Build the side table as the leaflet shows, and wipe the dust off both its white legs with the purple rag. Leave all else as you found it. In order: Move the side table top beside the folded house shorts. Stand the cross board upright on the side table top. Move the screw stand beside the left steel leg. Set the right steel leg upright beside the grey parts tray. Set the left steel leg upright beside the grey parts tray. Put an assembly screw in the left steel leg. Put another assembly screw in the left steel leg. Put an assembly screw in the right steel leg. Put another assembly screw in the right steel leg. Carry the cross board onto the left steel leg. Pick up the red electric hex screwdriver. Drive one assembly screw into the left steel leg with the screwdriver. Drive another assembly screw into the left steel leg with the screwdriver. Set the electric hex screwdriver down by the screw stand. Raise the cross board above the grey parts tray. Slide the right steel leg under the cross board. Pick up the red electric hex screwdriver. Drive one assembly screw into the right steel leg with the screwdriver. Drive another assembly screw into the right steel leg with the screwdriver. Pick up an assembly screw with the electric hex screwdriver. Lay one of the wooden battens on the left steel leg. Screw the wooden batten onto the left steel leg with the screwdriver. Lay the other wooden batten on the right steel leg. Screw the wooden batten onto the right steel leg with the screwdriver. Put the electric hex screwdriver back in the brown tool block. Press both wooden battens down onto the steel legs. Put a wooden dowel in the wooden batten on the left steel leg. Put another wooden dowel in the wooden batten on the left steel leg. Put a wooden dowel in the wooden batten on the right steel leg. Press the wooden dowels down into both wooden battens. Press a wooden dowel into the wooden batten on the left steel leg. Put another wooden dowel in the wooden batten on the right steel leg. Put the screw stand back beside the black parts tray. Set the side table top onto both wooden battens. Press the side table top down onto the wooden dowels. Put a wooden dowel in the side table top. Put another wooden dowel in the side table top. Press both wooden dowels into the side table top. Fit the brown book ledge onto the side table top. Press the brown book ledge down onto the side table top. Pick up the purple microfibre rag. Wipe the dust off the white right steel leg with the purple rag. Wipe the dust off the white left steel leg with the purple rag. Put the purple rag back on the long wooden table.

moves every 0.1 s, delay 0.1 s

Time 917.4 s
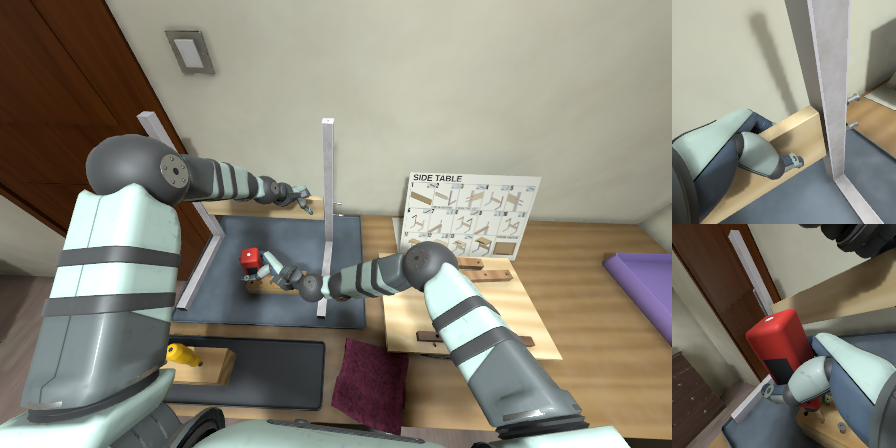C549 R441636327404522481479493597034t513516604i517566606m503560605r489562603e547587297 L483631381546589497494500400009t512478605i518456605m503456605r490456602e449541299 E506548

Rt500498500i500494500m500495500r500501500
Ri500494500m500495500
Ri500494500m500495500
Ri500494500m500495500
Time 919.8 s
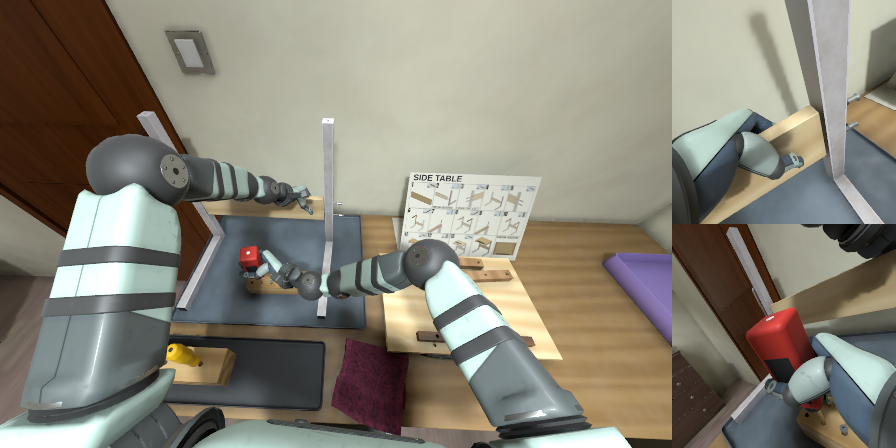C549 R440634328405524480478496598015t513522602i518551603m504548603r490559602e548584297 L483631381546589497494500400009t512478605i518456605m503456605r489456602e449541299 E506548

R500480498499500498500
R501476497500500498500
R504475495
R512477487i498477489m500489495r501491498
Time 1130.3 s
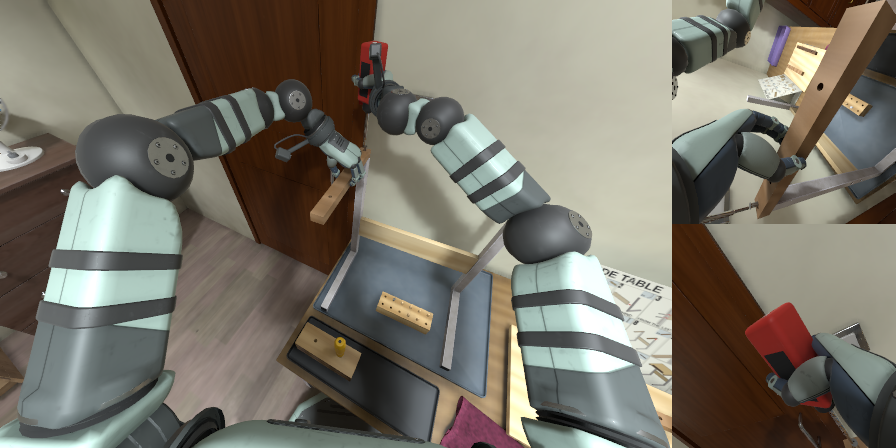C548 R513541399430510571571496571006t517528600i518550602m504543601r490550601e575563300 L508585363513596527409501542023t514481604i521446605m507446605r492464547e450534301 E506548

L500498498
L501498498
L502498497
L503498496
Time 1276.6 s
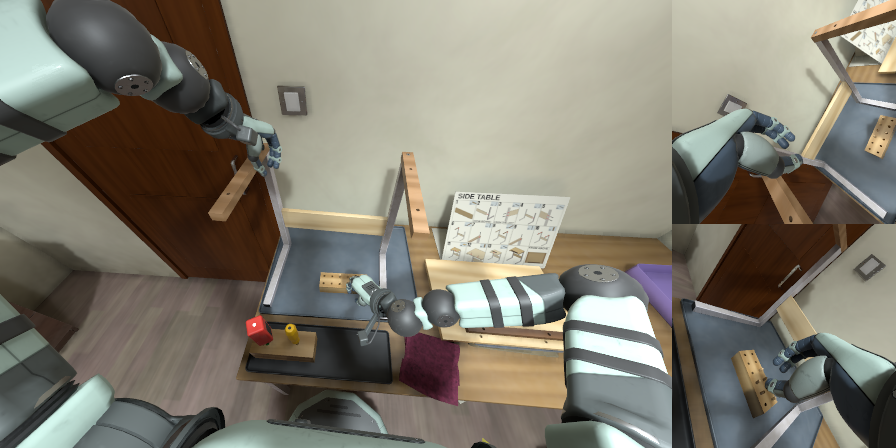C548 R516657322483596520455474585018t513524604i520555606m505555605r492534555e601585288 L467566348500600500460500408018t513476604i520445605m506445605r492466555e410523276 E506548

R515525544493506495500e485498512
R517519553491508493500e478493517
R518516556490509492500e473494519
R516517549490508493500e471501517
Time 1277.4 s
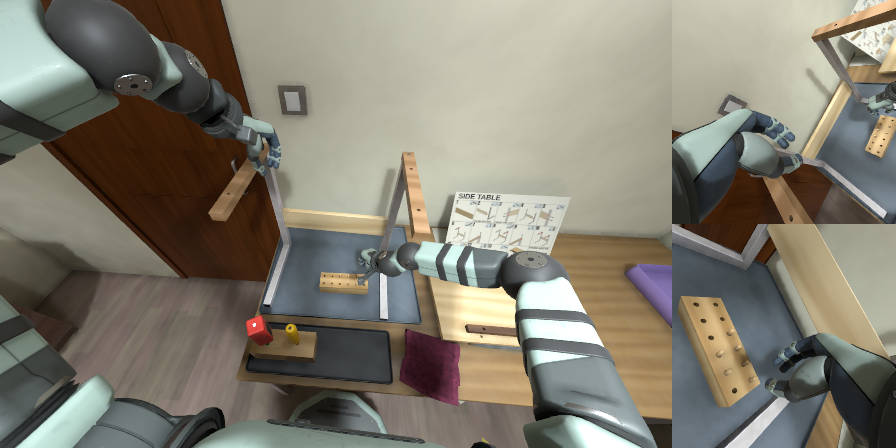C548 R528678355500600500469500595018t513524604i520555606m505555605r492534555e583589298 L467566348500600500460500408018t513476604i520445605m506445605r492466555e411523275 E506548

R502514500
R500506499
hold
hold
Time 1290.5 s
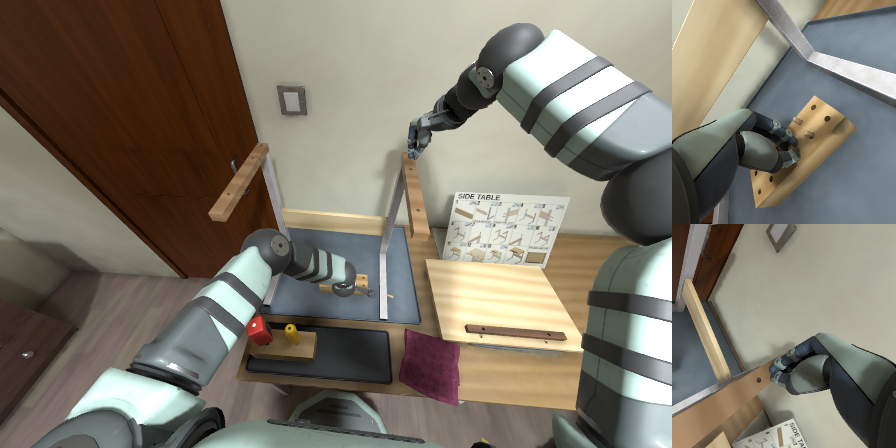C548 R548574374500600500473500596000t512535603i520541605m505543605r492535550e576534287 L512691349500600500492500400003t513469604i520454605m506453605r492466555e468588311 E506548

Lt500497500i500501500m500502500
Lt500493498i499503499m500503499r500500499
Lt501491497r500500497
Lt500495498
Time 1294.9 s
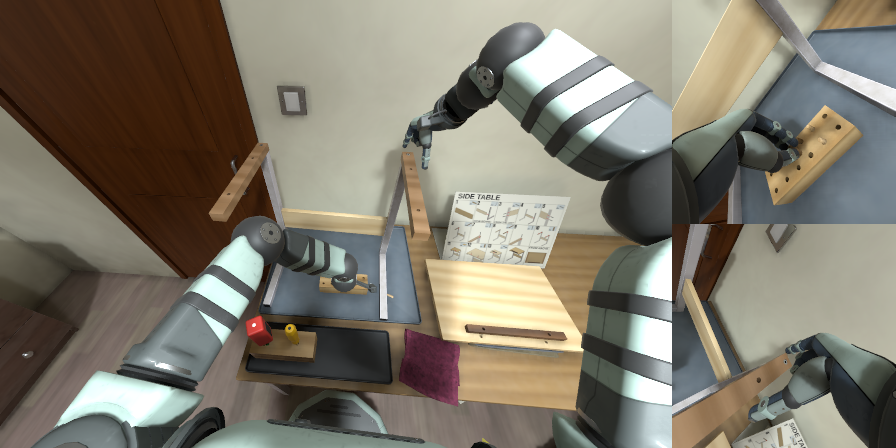C548 R548574374500600500473500596059t513490603i513588604m505537562r492534555e576534287 L512682349500600500492500400000t513468604i520455606m505455605r492465551e466581312 E506548

R510498494501501501500t500509498i500491498 L497488502r500501502
R523495490502503502500t500510493i500490493e522504493 L494475506500500501500t500499500
R537493486503505503500t500510488i500491489 L492462509500501501500i500501500
R546492483504506504500t500510489i500491489 L491453511m501500500r500500501
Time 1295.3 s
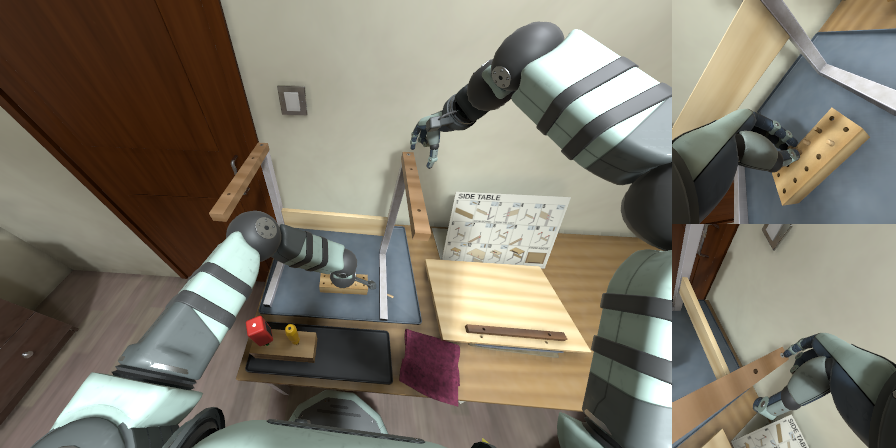C548 R556573371498600502476498597041t513502600i513575600m505537562r492534555e587535282 L510675351499600500492500400001t512469605i520454605m505455605r492466553e463573313 E506548

R548493482504506505500t500510492i500491493 L490450512500501500500
R542500482503505504500t501511497i501490497 L488448512500501501500e479466497
R533510484502505503500t501509498i501490499 L487448513500501501500
R518526487500505502500t501510500i501490500 L487449514500501500500
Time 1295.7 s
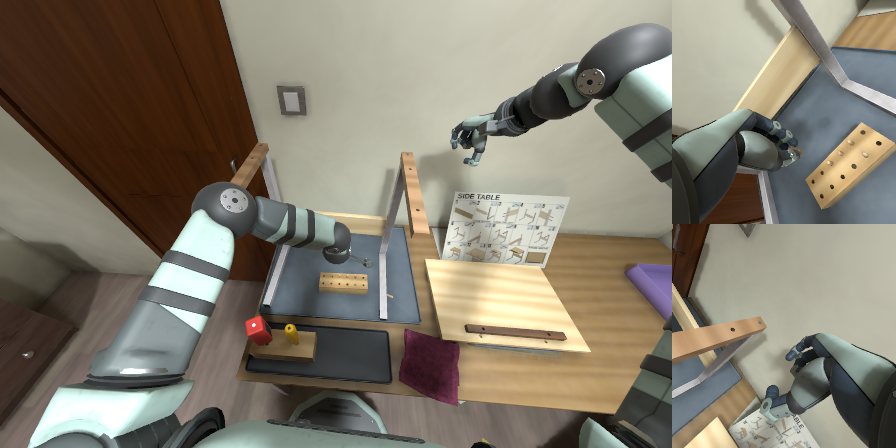C548 R573572366492599507483492598025t513513591i513565592m505537562r492534555e599537275 L506656356499600501491500400001t512469605i520454606m506455605r492466553e456561313 E506548

R506541489499504501500i501495500 L487449514500501500500r500500501
R499549489499503501500t500502500i500499500 L484451512500502500500
R498551489499503501500t500497499i501497499m500500499r500500499e517527497 L480451511500503500500t501499500
R497551488500504500500t500496500i500498500m501500500r500501500e514527498 L476452511500503499500
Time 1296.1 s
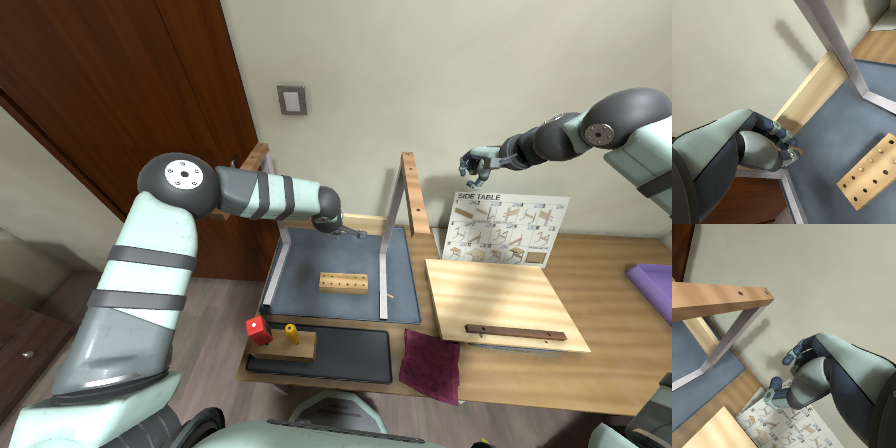C548 R578588361490599507490492599012t514523591i514557592m505536562r492534555e609545269 L500634362499600501489501401001t512469605i520454606m506454605r492466554e448547309 E506548

R497551488500504500500t500501500r500500501e511524498 L473453510500503499500
R497551489499504501500t501504500m500500501r500500501e509522499 L472454509500503499500
R497551489499503501500t500501500i500499500e507522501 L472454510500503499500
R498552489499503500500t500502499i500496499m500500499r500500499e505522502 L472454511500503499500
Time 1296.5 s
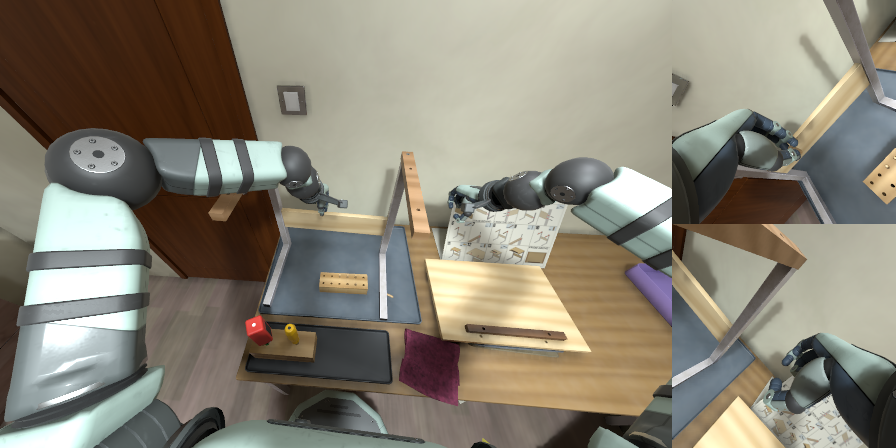C548 R578610356490599507496493600012t514522591i514555592m506536562r492534556e615556268 L490613367500600501484501401002t513469605i520454606m506455605r492466554e436537302 E506548

R498552489499504500500t500501500i500499500m500501500 L472454510500503499500
R498551489499504501500i500499500m500501500 L473454510500503499500
R498551489500504501500t500501500i500502500m500500501 L473454510500503499500t500499499
R498552489500503501500r500500501 L472454510500503499500
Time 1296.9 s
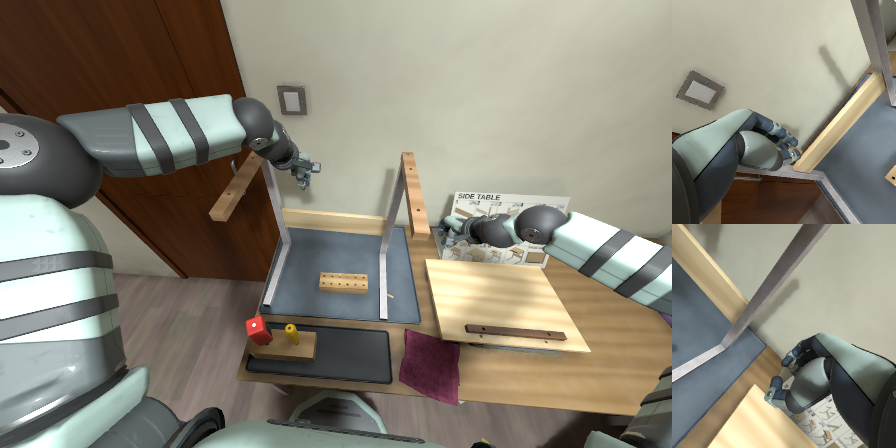C548 R577636351489599505502495600009t514523590i515554591m505537562r492534555e618568268 L477591373502600501479501402002t513469605i520454606m506455605r492466554e427530294 E506548

R497552489499503500500i500501500 L472454510500503499500
R494550489499505500500e496524511 L472455510500503499500
R489547490499507499500e491524515 L470460511500503499500
R479543491498510498500e482523524 L465472513500504501500
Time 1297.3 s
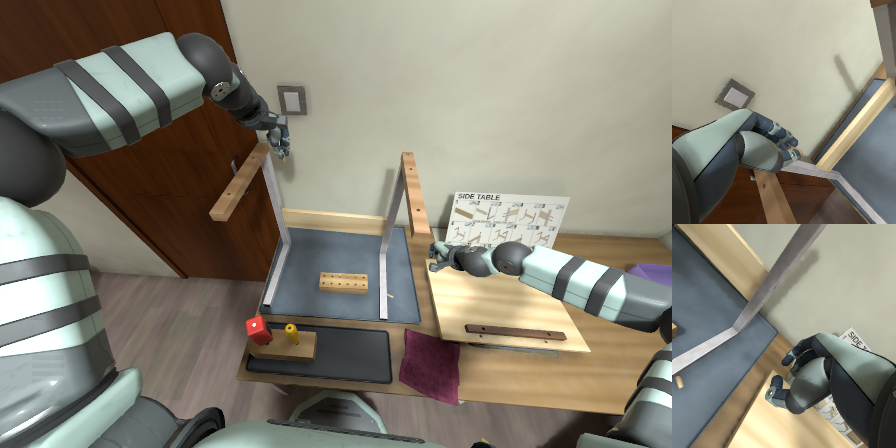C548 R576657348489599505507496600009t514524590i515555591m505537563r492534556e617575271 L466573378503600500475501403002t513469604i520454606m506455605r492466554e427526291 E506548

R468539492498512496500 L460486515500504502500
R462536493497514495500 L461501515500504502500
R461534494497515495500 L465511513501504503500
R466533494498513496500 L477517507
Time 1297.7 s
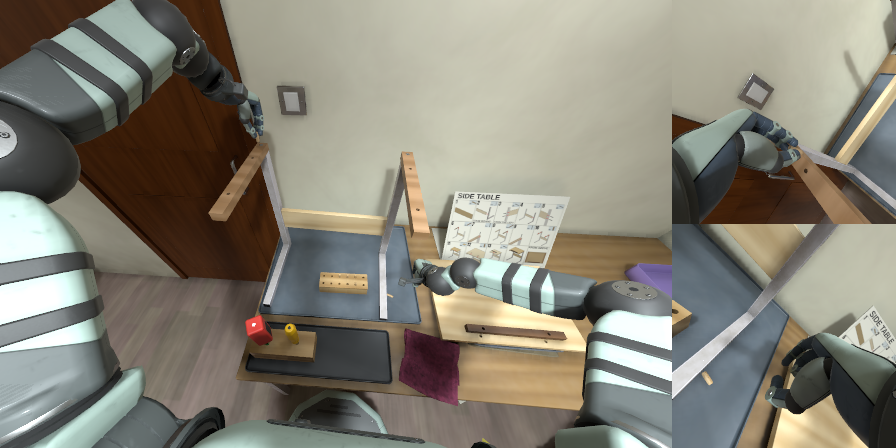C548 R562676344495600502528500596009t514524590i515555591m505537563r492534556e600587287 L449567385501600500468500405002t513469604i520454606m506455605r492466554e428529294 E506548

R475532495499510497500 L490518501
R487529496499505498500 L499513498
R496525497500502499500 L501507498
R501517499e494513499
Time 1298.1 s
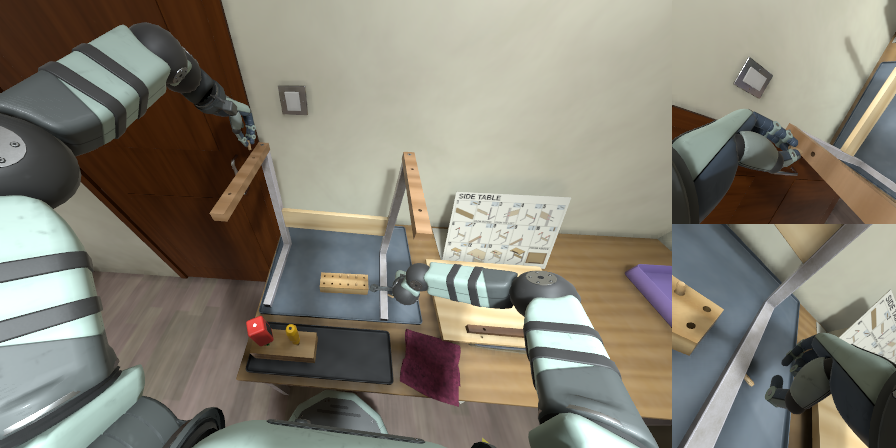C548 R554690342499600500539500592009t514524590i515555591m505537563r492534556e589597292 L445573386500600500467500406002t513469604i520454606m506455605r492466554e426531294 E506548

R501509499500500500500
L501500498
hold
R500499499
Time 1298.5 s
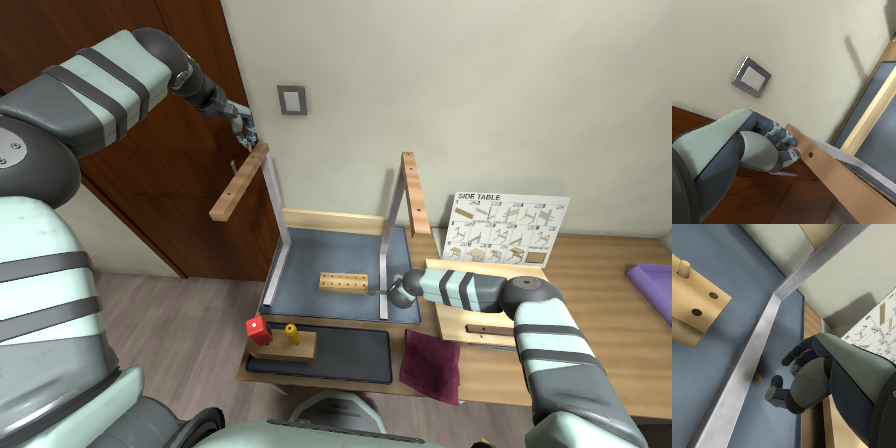C548 R553694342500600500539500592009t514524590i515555591m505537563r492534556e588599292 L445574387500600500467500406002t513469604i520454606m506455605r492466554e425531294 E506548

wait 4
L500499498
hold
R501499500 L501499497
hold
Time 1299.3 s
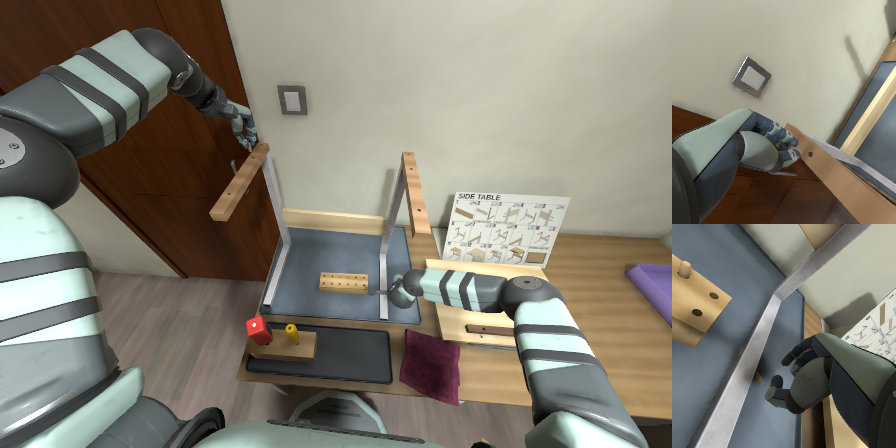C548 R553694342500600500539500592009t514524590i515555591m505537563r492534556e589599292 L445574387500600500467500405002t513469604i520454606m506455605r492466554e425531294 E506548

hold
R501499499
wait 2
L501500498
L501502497
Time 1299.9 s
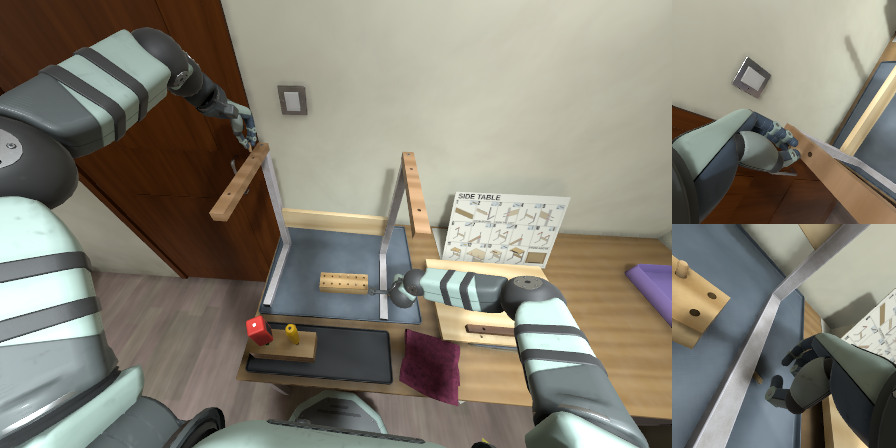C548 R554694342500600500539500592009t514524590i515555591m505537563r492534556e589599292 L445574386500600500467500405002t513469604i520454606m506455605r492466554e425531294 E506548

L501505496
L501507496
L501508497e497507505
L501508498
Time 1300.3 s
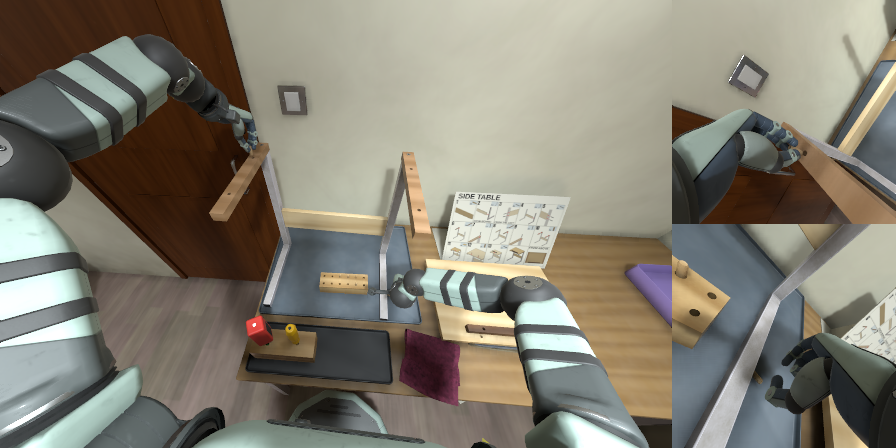C548 R554694342500600500539500592009t514524590i515555591m505537563r492534556e589599292 L445577386500600500467500405002t513469604i520454606m506455605r492466554e423531293 E506548

L500506499
L500505500
L500504499
L500503499
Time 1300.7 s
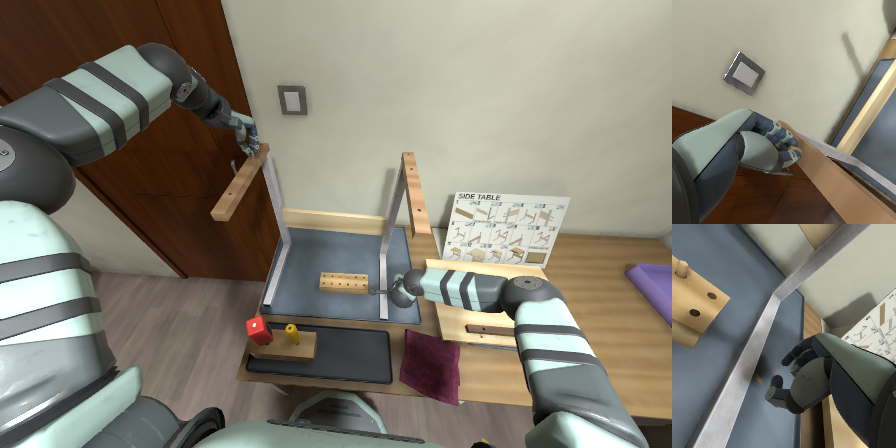C548 R554694342500600500539500592009t514524590i515555591m505537563r492534556e589599292 L445580386500600500467500405002t513470604i520455606m506455605r492466554e422533294 E506548

L500503499
hold
hold
hold
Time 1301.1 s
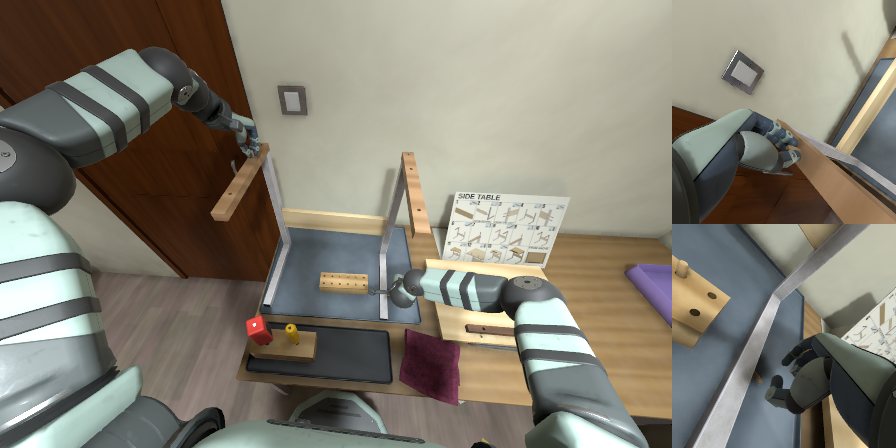C548 R554694343500600500539500592009t514524590i515555591m505537563r492534556e589599292 L445580386500600500467500405002t513470604i520455606m506455605r492466554e421533294 E506548

hold
hold
hold
Lt500494498i500502499m499502499
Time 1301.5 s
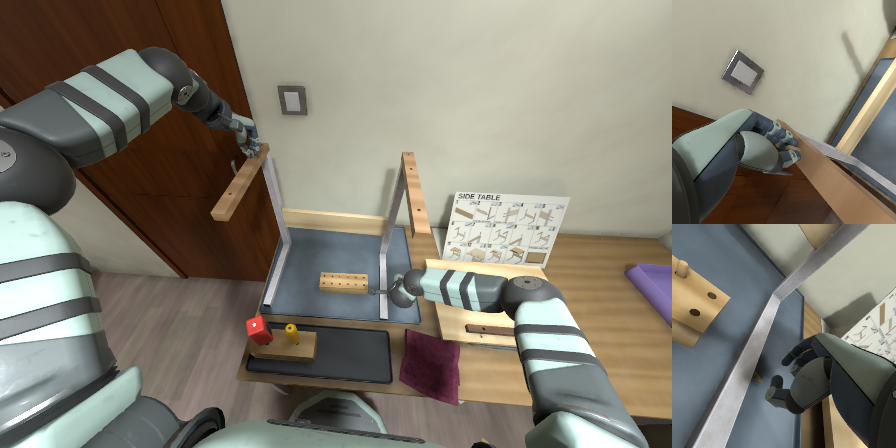C548 R554694343500600500539500592009t514524590i515555591m505537563r492534556e589599292 L445580386500600500467500405002t513470604i520455606m506455605r492466554e421533294 E506548

Lt500490497i499504498m499504498r500500498
Lt501489497i499505498
Lt501489497m500503499r500500498
L500500499t501489496i498506498m500502499r500500498
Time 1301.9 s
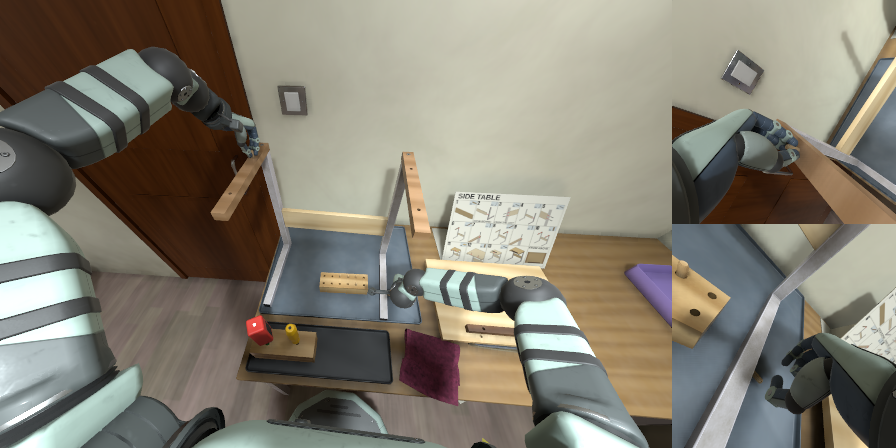C548 R554694343500600500539500592009t514524590i515555591m505537563r492534556e589599292 L445581386500600500467500405000t513468604i520455605m505458604r492466553e421533295 E506548

L500502499t501488496i498507497m500502499r500500498
L500503499i498508497m500502499r500500498
L500504500t502488495i498507497m500502499r500500498
L500505500r500500498
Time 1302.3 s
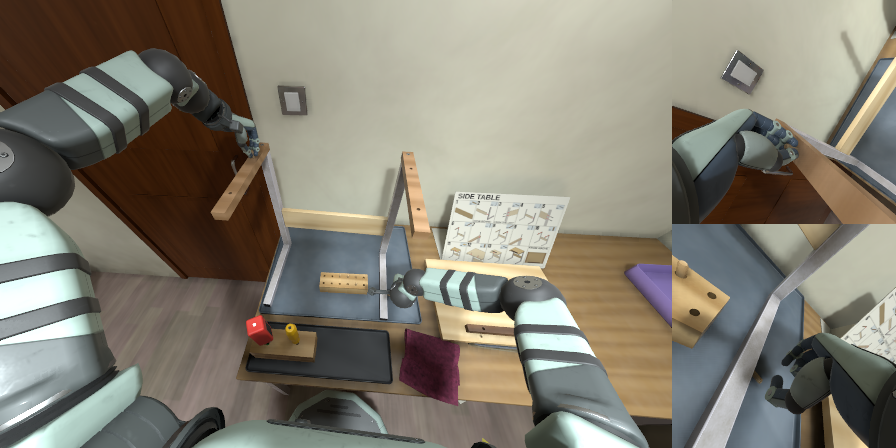C548 R554694343500600500539500592009t514524590i515555591m505537563r492534556e589599293 L445581386500600501467501406000t512466604i520455605m505459603r492466550e421533295 E506548

L500504500499500500500r500499498
hold
hold
Lr500499499
